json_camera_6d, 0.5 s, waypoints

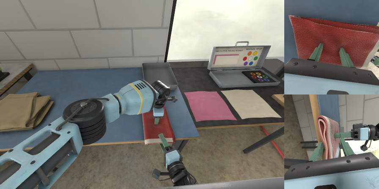R 95 224 559, -28 -51 81, -13 -82 -56, 54. L 78 131 651, 0 71 71, 0 71 -71, 53. Base. Head -4 45. Camera 1380, 0 -71 -71
{"right": {"position": [0.095, 0.224, 0.559], "rotation": [-0.952, 0.259, -0.165, -0.127, -0.821, -0.557], "gripper": 0.054}, "left": {"position": [0.078, 0.131, 0.651], "rotation": [1.000, -0.006, 0.001, 0.005, 0.708, -0.706], "gripper": 0.053}, "base": [0.000, 0.000, 0.000], "head": [-0.070, 0.785]}

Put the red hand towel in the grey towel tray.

{"right": {"position": [0.095, 0.224, 0.559], "rotation": [-0.951, 0.265, -0.160, -0.135, -0.820, -0.556], "gripper": 0.054}, "left": {"position": [0.078, 0.142, 0.643], "rotation": [1.000, -0.013, 0.010, 0.016, 0.707, -0.707], "gripper": 0.053}, "base": [0.000, 0.000, 0.000], "head": [-0.070, 0.785]}
